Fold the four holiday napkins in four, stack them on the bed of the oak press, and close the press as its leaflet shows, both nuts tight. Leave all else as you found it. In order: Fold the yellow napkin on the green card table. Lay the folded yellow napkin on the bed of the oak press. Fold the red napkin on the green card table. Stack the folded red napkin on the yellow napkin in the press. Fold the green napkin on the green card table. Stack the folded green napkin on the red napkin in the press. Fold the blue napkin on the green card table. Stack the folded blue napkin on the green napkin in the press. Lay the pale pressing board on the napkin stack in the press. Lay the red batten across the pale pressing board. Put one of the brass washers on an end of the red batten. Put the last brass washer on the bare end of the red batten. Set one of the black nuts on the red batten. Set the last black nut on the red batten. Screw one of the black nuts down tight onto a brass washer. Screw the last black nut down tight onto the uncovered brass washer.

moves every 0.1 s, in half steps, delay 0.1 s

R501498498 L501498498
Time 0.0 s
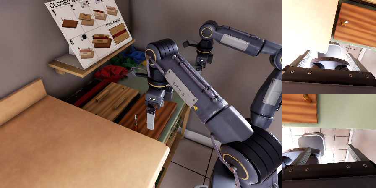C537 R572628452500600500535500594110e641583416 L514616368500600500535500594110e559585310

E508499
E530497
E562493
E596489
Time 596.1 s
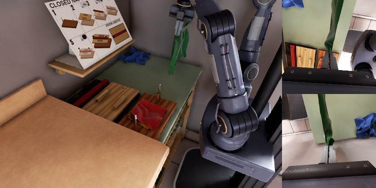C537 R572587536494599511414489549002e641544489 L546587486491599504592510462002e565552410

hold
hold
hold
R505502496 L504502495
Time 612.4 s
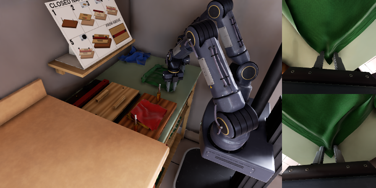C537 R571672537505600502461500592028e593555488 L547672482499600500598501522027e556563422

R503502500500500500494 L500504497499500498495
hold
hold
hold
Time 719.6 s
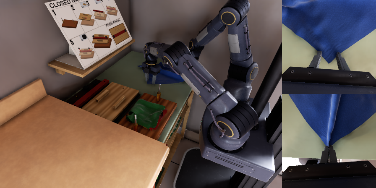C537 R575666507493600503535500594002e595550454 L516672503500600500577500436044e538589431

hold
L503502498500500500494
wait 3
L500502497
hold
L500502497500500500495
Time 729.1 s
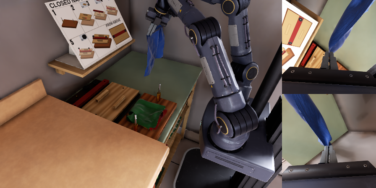C537 R537593552467591525447460575002e603547475 L510593502463591518593536505002e558561420

hold
hold
hold
hold
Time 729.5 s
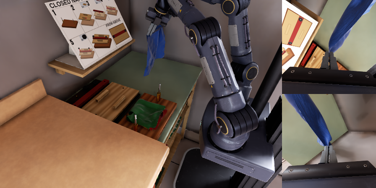C537 R537593552467591525447460575002e603547475 L510593502463591518593536505002e558561420

hold
hold
hold
hold
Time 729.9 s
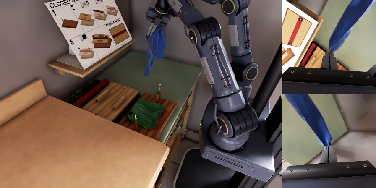C537 R537593552467591525447460575002e603547475 L510593502463591518593536505002e558561420

hold
hold
hold
hold
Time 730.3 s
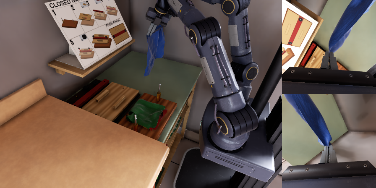C537 R537593552467591525447460575002e603547475 L510593502463591518593536505002e558561420

hold
hold
hold
R505516496500500500500 L504518495499500498500
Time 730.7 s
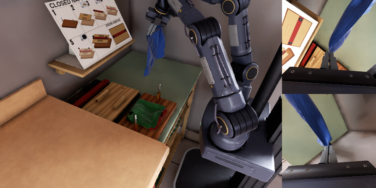C537 R537593552467591525447460575002e603547475 L510593502463591518593536505002e558561420

R508536497497500500500 L505538494
R508546497 L505546494499500498500
R509546495496500498500e492502499 L507544492500500497500
R518542491e498500494 L516542488499498496500
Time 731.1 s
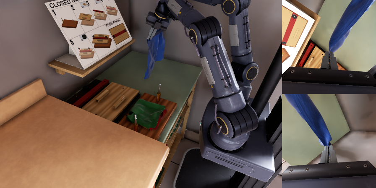C537 R538600552467592523447462575002e604547475 L511600501464592518593536504002e558560418

R527538486498504497500 L525540480499496496500
R535536483498504497500 L533536480499496496500
R534536481498504497500 L533536480499496496500
R533536484498504497500 L531536481499496496500
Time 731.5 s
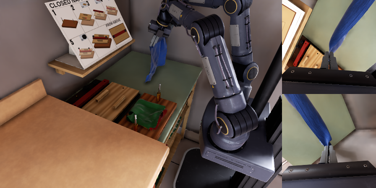C537 R543609550470593522447465577002e606546473 L516609498467593517594533506002e558557414

R535538483498504497500 L533538480499496496500
R540542479498504497500 L538542478499496496500
R546546477498506497500 L544548476499496496500
R547548476496506495500e514494489 L546548475499494496500
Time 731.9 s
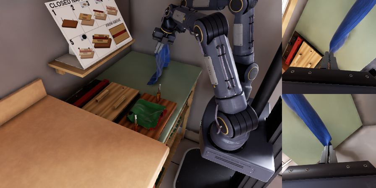C537 R550618547472594520449467580002e610544472 L523618495470594515595529509002e560554410

R547550476496504495500e511496489 L545550473499494496500
R547548476498504497500e514496492 L545548473499496496500
R546548475498504497500 L546550475498496494500
R546550475498504497500 L546552475498496494500
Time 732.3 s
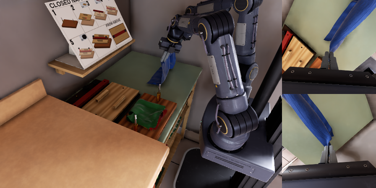C537 R560628542475595519451471582002e614543470 L532628490472595514596527512002e562552407

R544552479498504497500 L543552477499496496500
R544552479498504497500 L543552477499496496500
R546552477496504495500 L544554476499496496500
R543552477496506495500 L543554477499496496500
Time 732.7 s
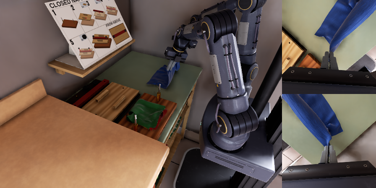C537 R569640538477596517453474584002e617542470 L542640485475596512596523514002e564551407

R541552478e494502505 L541552478499496496500
R538546481498504497500e492502506 L537546479498494494500
R532540483498504497500e493502511 L531540481498494494500
R531538484498506497500e493502513 L529538482499496496500
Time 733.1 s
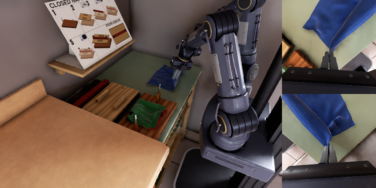C537 R577651533480597516455477586002e617542472 L550651481478597511596520518002e566551409

R529536485499504496500e494504515 L528538484499496496500
R529536485499504496500e492504516 L529538485499496496500
R528536484496504495500 L529538485499496496500
R526534485495504494500 L526534485498496494500
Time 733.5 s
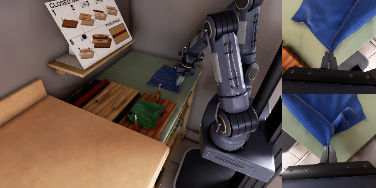C537 R583659530483597515458479588002e616543475 L556659478481598510596517520002e568552412

R523530487495504491500 L522530486495496491500
R523530487495504491500 L522530486494498489500
R521526488495502491500 L520526487495498491500
R514516492 L515516491498498494500
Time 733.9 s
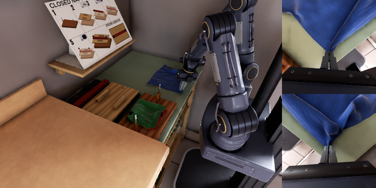C537 R588666528489599512459485590002e612545478 L561666476487599507597512522002e567554415

L506506495
hold
hold
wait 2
R512482493 L511484491499500498500
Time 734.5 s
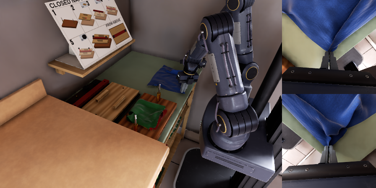C537 R590669527492599510459487590002e610545480 L563669475489599506597509523002e566555416

R524468489499502498500 L522468486
R529462485 L528462484499500498500
R527466486499500496500 L526466485499500498500
R521486488 L520488487498500497500
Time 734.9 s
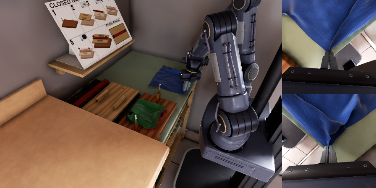C537 R594664525492599510460488591002e615543475 L566664473490599505597508523002e567553412

R515508491499500496500 L516510488498500497500
R514520495499500496500 L513522490498500497500
R515522493499500496500 L514522492499500496500
R514522492499500496500 L512522493
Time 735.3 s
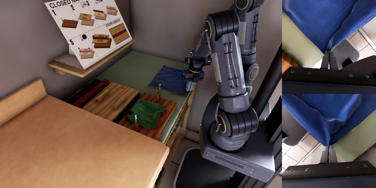C537 R597664524495599509459490591002e616543474 L570664471492600504597507523002e568552412

R511520491 L511520491498500497500
R508512494499500498500 L508512494
hold
R502498499
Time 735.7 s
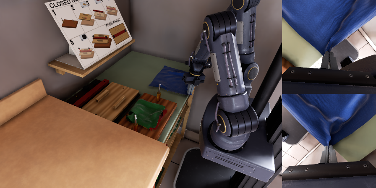C537 R599668522497600508459492591002e614544477 L572668470495600503597504523002e568554414

hold
R500498500500500500512 L499500498500500500512
R500502500 L496504498
R497506500500500500521 L496506498500500500520
L498504497
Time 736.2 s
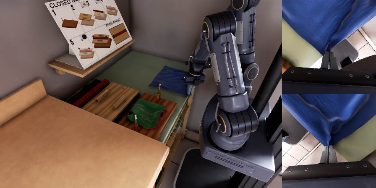C537 R599668523497600508459492591002e614544478 L572668470495600503597504523002e567554414

hold
hold
R500500497500500500508 L502498499500500500509
hold
